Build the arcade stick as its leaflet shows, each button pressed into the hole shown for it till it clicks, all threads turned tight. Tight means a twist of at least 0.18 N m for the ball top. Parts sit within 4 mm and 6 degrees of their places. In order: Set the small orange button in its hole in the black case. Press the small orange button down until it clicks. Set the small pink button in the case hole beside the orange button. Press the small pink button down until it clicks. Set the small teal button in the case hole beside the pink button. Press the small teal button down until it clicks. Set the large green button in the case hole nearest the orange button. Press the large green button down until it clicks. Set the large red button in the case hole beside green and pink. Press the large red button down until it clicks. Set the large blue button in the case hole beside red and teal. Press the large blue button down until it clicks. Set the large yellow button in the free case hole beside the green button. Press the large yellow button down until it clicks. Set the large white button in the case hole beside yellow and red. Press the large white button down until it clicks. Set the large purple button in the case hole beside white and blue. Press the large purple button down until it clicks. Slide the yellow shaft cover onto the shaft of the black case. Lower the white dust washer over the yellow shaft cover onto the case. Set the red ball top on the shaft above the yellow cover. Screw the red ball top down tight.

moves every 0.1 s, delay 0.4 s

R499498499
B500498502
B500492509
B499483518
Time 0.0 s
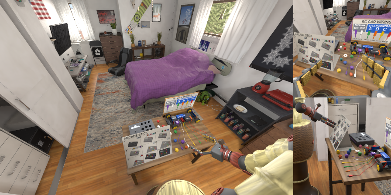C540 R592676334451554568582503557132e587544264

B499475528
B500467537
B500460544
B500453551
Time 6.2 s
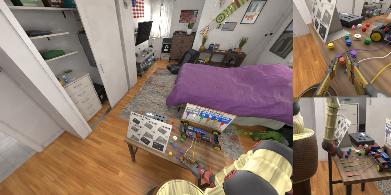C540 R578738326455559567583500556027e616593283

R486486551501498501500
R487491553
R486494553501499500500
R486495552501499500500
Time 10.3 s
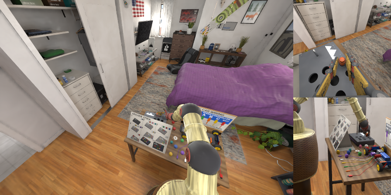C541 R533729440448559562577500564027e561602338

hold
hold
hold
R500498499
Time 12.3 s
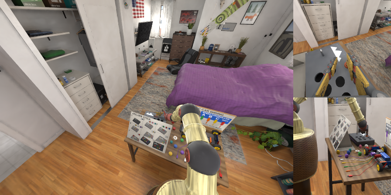C540 R528727439445556561572496569034e560601340

hold
hold
hold
hold
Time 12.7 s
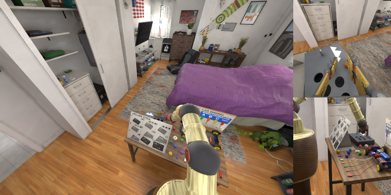C540 R528727440445556562573496569035e559601340

R500513488
R504505483494499501519
R514497475
R526490466496500501500
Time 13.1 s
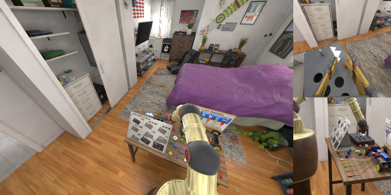C540 R528727440445556562572496569035e559602339

R534486465499499502500
R536489465500498502500
R536500463500497502500
R536504464501497501500
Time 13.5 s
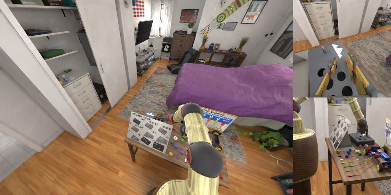C541 R534726429444558559572499570040e564596333

R536506464501497501500
R533506462501497501500
R524509462500498501500
R515512465500498501500
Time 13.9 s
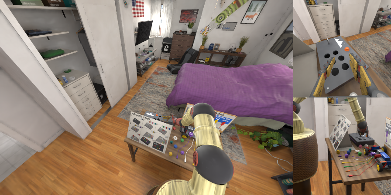C540 R548724416441556558569499572054e575593329

R507513474
R503509484
R500504492
hold
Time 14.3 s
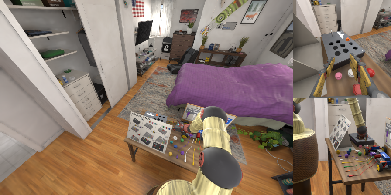C540 R558729401438555556567500574054e584594324

hold
hold
hold
hold
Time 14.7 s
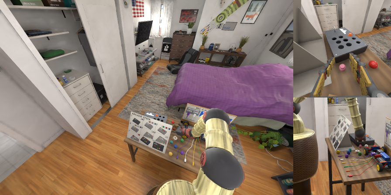C540 R559731396438555556567500574054e586596323

R498498499
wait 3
R500505498500500500487
R501512497
R501518497
R502518498
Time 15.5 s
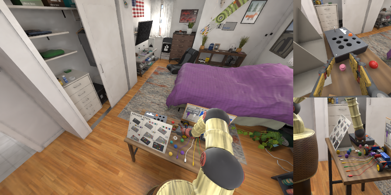C540 R559731397438555556567500574054e586596323

R501515498
R500511498501501500474
R500506499
hold
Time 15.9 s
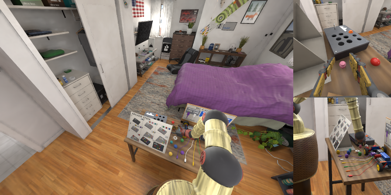C540 R559738396437555556567500575049e588602325

R500499499500500499500
R499499499
hold
R499499499500500500495
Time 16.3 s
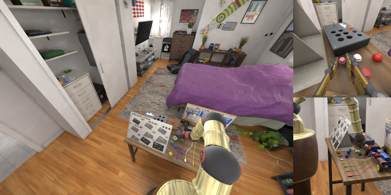C540 R560742396438554557567500574027e589605326

R499497499
R499490501
R498480504
R498468507
R497460512
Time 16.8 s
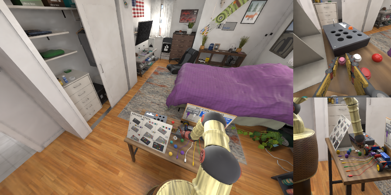C540 R560742396438554556567500574027e588605326

R496460523500502500500
R493466532500505500500
R489480541500507500500
R484491545500508500500
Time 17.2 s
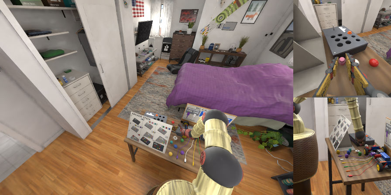C540 R559731399438554557567500574027e586596324

R478499545500510500500
R475499543501511500500
R474501537501509500500
R476502532501506500500
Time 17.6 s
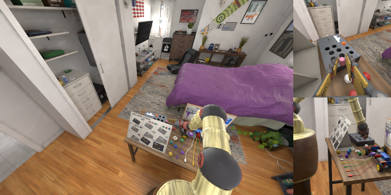C540 R555722415443555561573500568027e578591327

R482504524
R489504515
R495502506
hold
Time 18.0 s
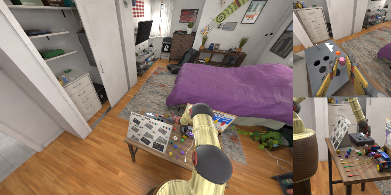C540 R545723432451555568581500559027e568595332

hold
hold
hold
hold
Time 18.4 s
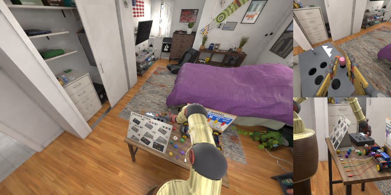C541 R542724436451554568581500558027e566597333

R501499499
hold
hold
hold
R500503499
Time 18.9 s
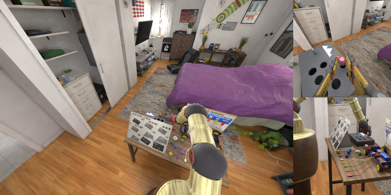C540 R542724436451555568581500558027e566598333

R501509499
R501511499
R501508500
R500503500
R500500498500501500510
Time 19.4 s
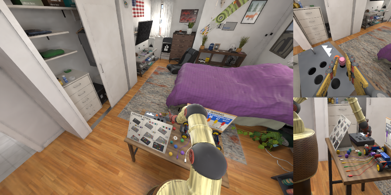C540 R543727436451555568581500558027e566599334

R499499498500501500508
hold
hold
hold
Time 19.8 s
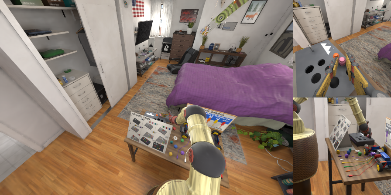C540 R543729436451554568582500558027e566602335

hold
R500498499
R499491499500499500500
R497484497
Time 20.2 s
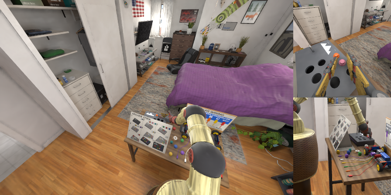C540 R543729436452554569582500558035e566602335

R490485494500495500500
R484493490500492500500
R487502491500493500500
R493505495
R498508497
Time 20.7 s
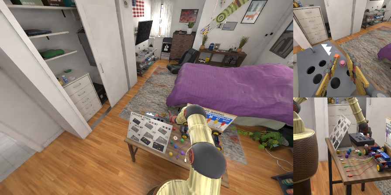C541 R542726435451554568581500559035e565598333

R499512496
R499516495
R498519495
R498519494
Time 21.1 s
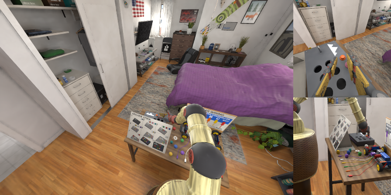C540 R537726433446554564576499565035e565599335

hold
hold
hold
R497519493
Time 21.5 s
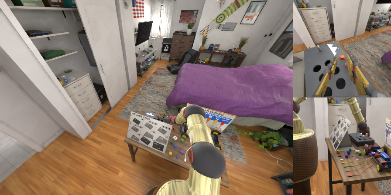C540 R538727435446552566576497564035e565602337

hold
hold
hold
hold
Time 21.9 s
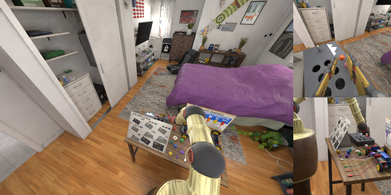C540 R538727436446552567576496564035e565602337

hold
R499511488
R502502483494500501519
R512494473
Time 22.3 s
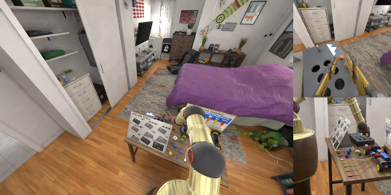C540 R538727436447552567576496564035e565602337

R523487463496500501500
R530484461498499501500
R531492458498499500500
R529502456
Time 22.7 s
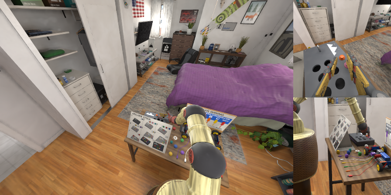C540 R539726431446553565576498565035e567598333

R525505455499499499500
R520506452499498499500
R516505450
R513505448499499500500
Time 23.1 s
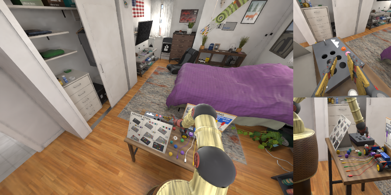C540 R550723415446555564576500565045e575591326

R510506447499498500500
R508506448499498499500
R507507448
R506506452
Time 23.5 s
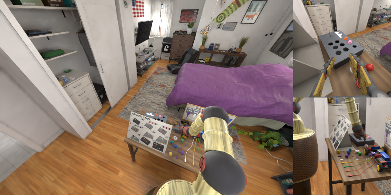C540 R558726395445556562575499566054e583588318

R505506457499499500500
R504505468
R503504479
R501502490
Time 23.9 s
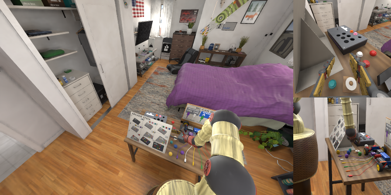C540 R562729374445557561574499567054e590588311

hold
R499499499
hold
R499499499500500500487
